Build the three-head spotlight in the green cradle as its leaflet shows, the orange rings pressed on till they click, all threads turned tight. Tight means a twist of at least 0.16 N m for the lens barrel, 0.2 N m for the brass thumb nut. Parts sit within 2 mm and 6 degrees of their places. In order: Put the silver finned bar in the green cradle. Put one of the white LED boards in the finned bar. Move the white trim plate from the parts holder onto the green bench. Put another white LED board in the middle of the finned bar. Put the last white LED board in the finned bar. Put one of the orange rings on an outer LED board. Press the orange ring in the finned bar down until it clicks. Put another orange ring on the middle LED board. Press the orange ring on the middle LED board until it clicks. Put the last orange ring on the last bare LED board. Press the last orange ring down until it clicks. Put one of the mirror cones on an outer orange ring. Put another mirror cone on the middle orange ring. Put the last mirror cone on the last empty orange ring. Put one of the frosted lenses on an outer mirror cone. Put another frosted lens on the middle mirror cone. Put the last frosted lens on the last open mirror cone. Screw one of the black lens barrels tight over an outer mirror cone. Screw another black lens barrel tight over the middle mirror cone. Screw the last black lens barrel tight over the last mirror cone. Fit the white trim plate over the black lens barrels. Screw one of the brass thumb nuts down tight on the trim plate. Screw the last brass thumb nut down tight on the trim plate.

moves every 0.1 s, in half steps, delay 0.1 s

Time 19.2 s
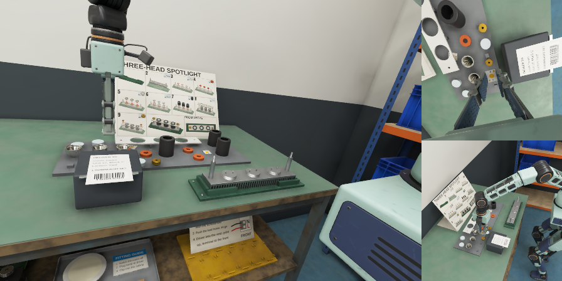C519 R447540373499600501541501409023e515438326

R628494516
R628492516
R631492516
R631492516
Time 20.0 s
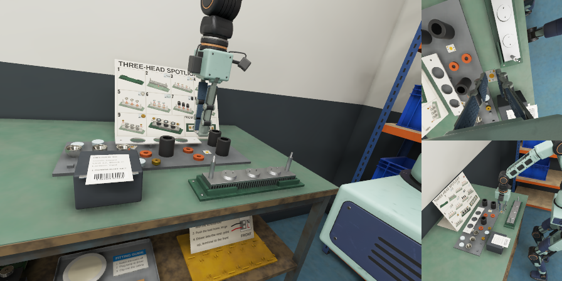C519 R500536380499600501541501409023e546411325

R628508513
R630512512
R628514510499500499500
R624518509
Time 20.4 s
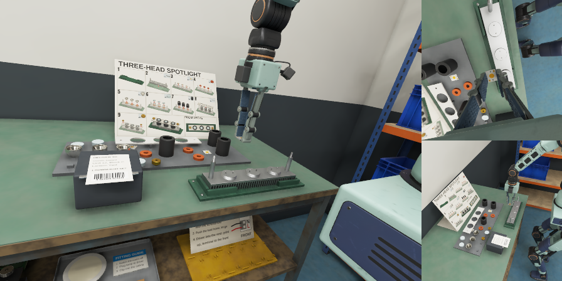C519 R532537384499600501541501409023e558405326

R602536508
R575554505
R541558503
R515550502
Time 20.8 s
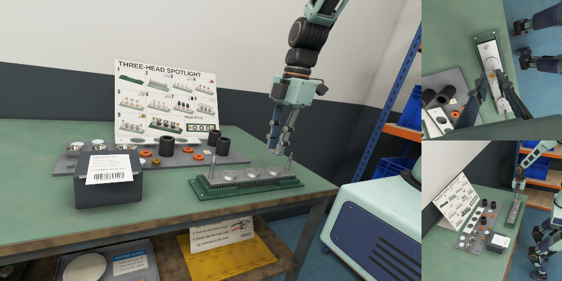C519 R555545386499600500541500409023e564406332

R503530500
hold
hold
hold
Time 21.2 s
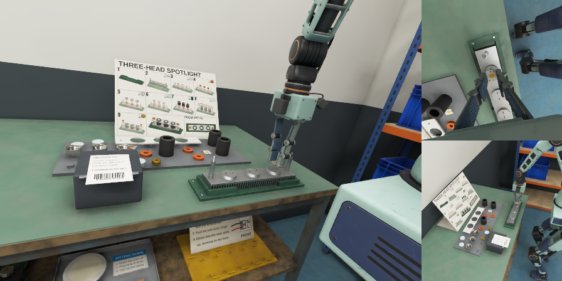C519 R557552386500600500541500409023e561409338

hold
R500504500
R500510500499498501500
R499512501498498504500
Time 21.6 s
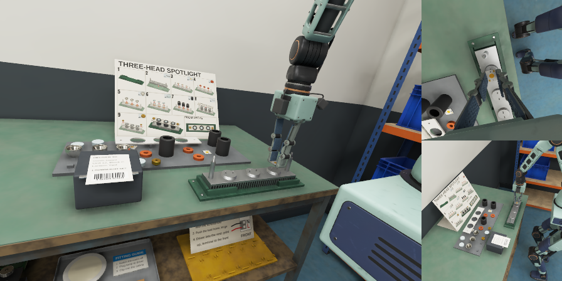C519 R557552386500600500541500409023e561409338

R500510503498500504500
R503510500
R500512500
R500512500
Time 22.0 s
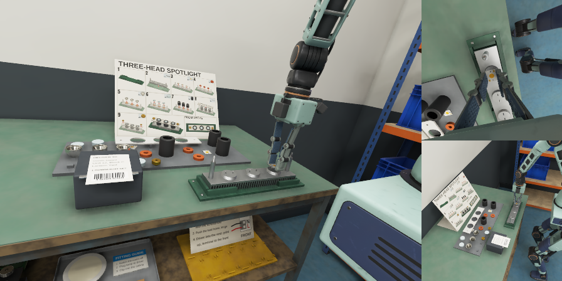C519 R557555386497600499542500409023e562410341

R500510500
R500512500
R500500500
hold
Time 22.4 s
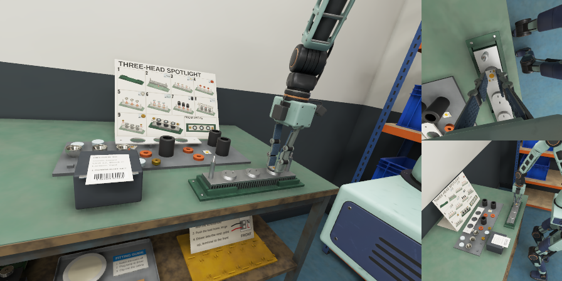C519 R557556386498600499542500409023e561411343

hold
hold
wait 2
R500500500500500500510
R500500500500500500509
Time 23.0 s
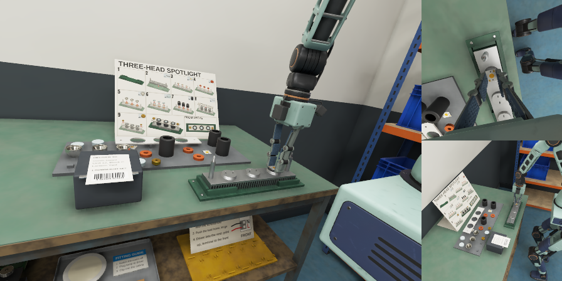C519 R557556386497600499542500409023e561411342

hold
hold
hold
hold
R500476500
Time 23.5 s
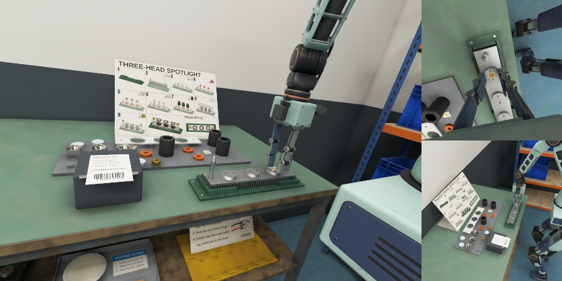C519 R557556386497600499542500409032e561411342

R496450501
R483430508
R462426515500500500506
R429450529
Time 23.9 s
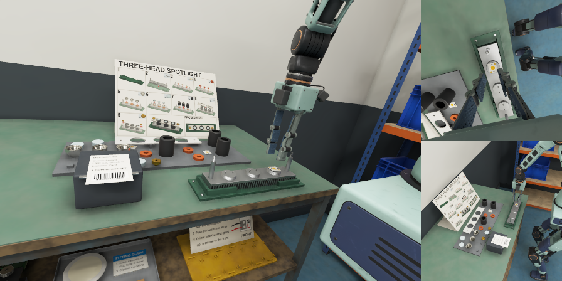C519 R554545387497600500542501409032e564407335

R400480542499500499511
R384498548
R382502548501500499504
R382500548
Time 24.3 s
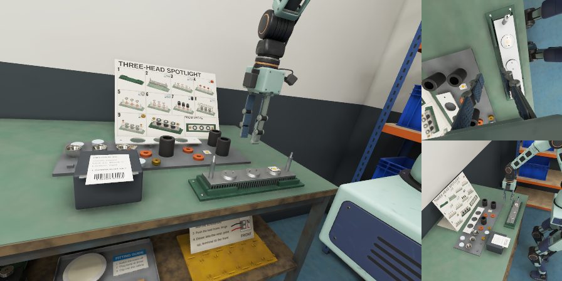C519 R532540396498600499542499409045e556409335

R383500547500500500505
R383502547
R382502548501500501505
R383500547
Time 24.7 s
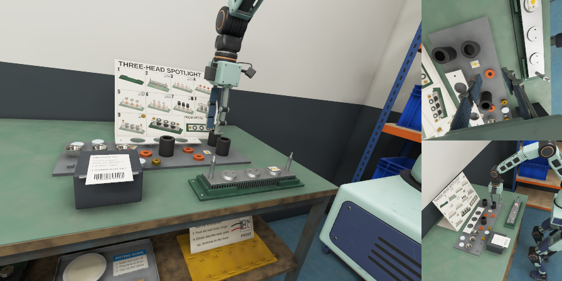C519 R506540406500600498542499409054e541420341

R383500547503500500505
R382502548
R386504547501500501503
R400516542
